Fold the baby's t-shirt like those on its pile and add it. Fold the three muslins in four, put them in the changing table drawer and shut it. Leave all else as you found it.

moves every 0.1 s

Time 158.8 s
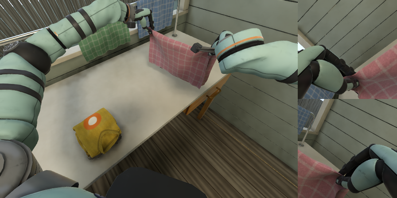C552 R553561349499584555554455571000t514530604i517543605m503541607e608538274 L503561398542588522436545438000t513472605i519462604m503464605e419546322 E517546

R483520502499508501500 L498520517501507502500
R484518502499507501500 L498518515501507502500
R488514501500506500500 L499514512501506502500
R491510499500504500500 L500509507501504501500
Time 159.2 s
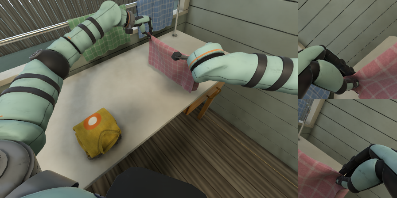C552 R547570351504584554562456565000t514530604i517543605m503541607e598543281 L502570405542589518429544446000t513472605i519462604m503464605e428552324 E517546

R495504498 L501503502
hold
hold
hold
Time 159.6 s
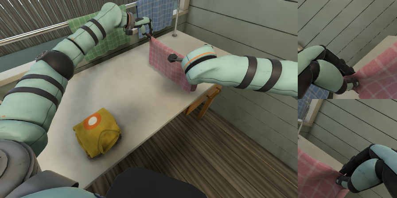C552 R545571351505584553563456564000t514530604i517543605m503541607e597544282 L502571406542589517428544447000t513472605i519462604m503464605e430553325 E517546

R501499499 L500498498500500501500
hold
hold
hold
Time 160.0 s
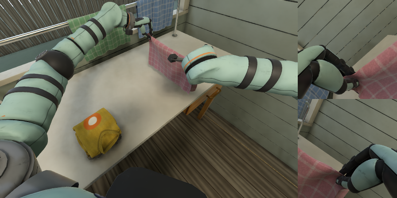C552 R545571351505584553563456564000t514530604i517543605m503541607e597544282 L502571406541590517427544447000t513472605i519462604m503464605e430553325 E517546

hold
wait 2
R499503497500501501500 L499502497
R498507496 L498507496
R496511495499500501500 L496511495499500501500
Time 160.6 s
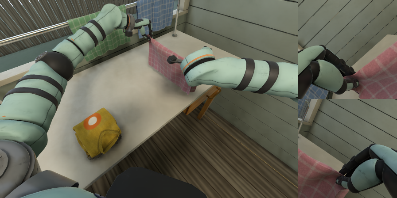C552 R545573351504585553564457564000t514530604i517543605m503541607e596546282 L501572406541590517427544447000t513472605i519462604m503464605e429554325 E517546

R493513493e496506502 L494513493
R491514491e494507503 L491514491
R489514490 L489514489
R487513488e492518503 L487512488
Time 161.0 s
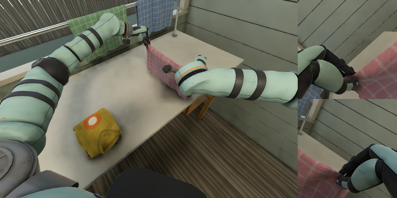C552 R541580348504585552564458564000t514530604i517543605m503541607e594549283 L497580402540590517427543446000t513472605i519462604m503464605e423558322 E517546

R486511487e492526502 L487511487
R487511487e490530501 L487511487
R487512488e489531500 L487512488
R487512488e488531498 L487512488
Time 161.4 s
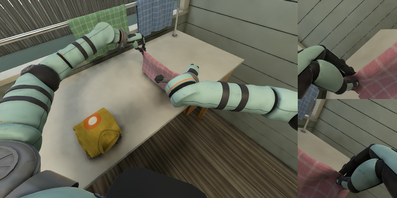C552 R535585343504585552564458564000t514530604i517543605m503541607e590561284 L492585398540590517427543446000t513472605i519462604m503464605e415561319 E517546

R487513487e487532496 L487512487
R487513487499500501500e486532495 L487511487499500501500
R487512488e485531494 L487511488
R487512488e484530492 L487512488
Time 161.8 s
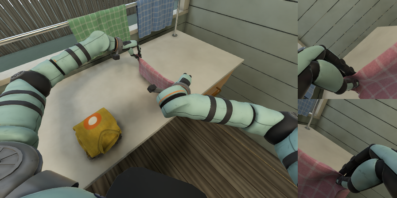C552 R529592338503586551564459565000t514530604i517543605m503541607e584576281 L485592393540590516427542446000t513472605i519462604m503464605e408563315 E517546

R487513488500500501500e484528491 L488512488499501501500
R487513488e484526491 L487512488
R487513488499500501500e484524490 L488513488499500501500
R487512487e484522489 L488512488
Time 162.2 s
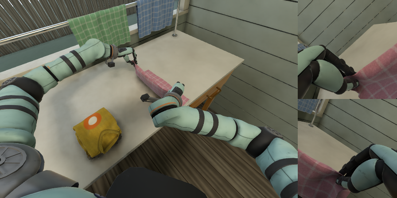C552 R524597334502586551564460565000t514530604i517543605m503541607e576589277 L480597389539591515426541446000t513472605i519462604m503464605e403565311 E517546

R487512487e485520489 L487511488499500502500
R487512488500500501500e485519489 L487512488
R488513489499500501500e485517488 L487512488
R488513488499500501500e486516488 L488512488499500501500
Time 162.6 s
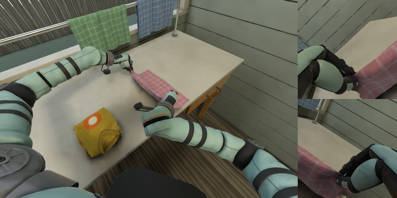C552 R518603329501587550565461565000t514530604i517543605m503541607e569598271 L474603384537592514426539445000t513472605i519462604m503464605e398567306 E517546

R487512488499500501500e486514488 L488512489499500502500
R487512488499500502500e486514488 L488512488499500502500
R487512488499500502500e486513488 L487511488499500502500
R487512488499500501500e486513487 L487512488
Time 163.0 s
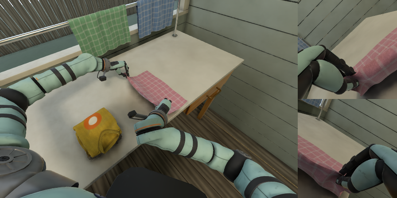C552 R512609324500588548566464566000t514530604i517543605m503541607e563605265 L468610379535593513425536445000t513472605i519462604m503464605e394568302 E517546

R488512488498500501500e487511487 L487512488498500502500
R488512488498500502500e488509488 L487512488
R487512488499500502500e491505493 L488511488498500502500
R487512488498500502500e493501498 L488511488498501502500
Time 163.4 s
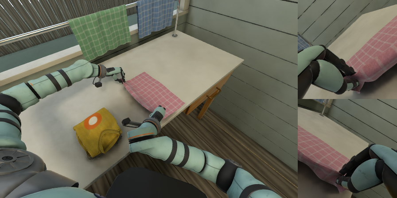C552 R506616320498589546567467567000t514530604i517543605m503541607e558609260 L462616375533594511424533444000t513472605i519461604m503464605e390568298 E517546

R488512489498500502500e495499501 L488512489499501502500
R488511489498499502500e495499502 L488511490499500503500
R489510490498500502500e494500500 L489509490
R492507492499500502500e494501498 L492507491499500502500
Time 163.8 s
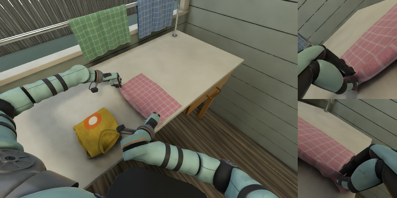C552 R499622315495590543567471568000t514530604i517543605m503541607e555609260 L456622370529595509423529444000t513472605i519461604m503464605e387569294 E517546

R494505494499500501500e496501498 L494505493
R497502496499500501500 L497502496499500501500
hold
hold
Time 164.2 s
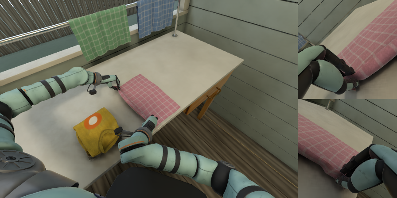C552 R498624313494590542568473568000t514530604i517543605m503541607e554610259 L454624369528596508422527443000t513472605i519461604m503464604e387569294 E517546

R501499499
hold
hold
R501499499
R502499499
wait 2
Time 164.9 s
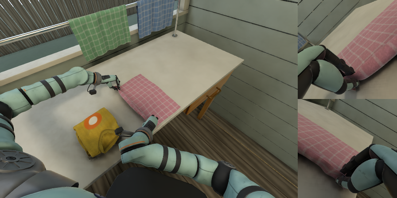C552 R498624313494590542568473568000t514530604i517543605m503541606e554610259 L454624369528596508422527443000t513472605i519461604m503464604e387569294 E517546

hold
Rt500514495i499491496m501493496 Lt501484494i497509495m501502498
R501499499499499501500t499508498i500497499m500499498 L501499499499500501500t501488497i498503498m501498499
R500499498t499500500i501505500m500508499 L501499498498499502500t500498499i499492501m500489501
R500498498498498502500t498500501m499507499 L500498498498499503500t500497500i498494501m500492501
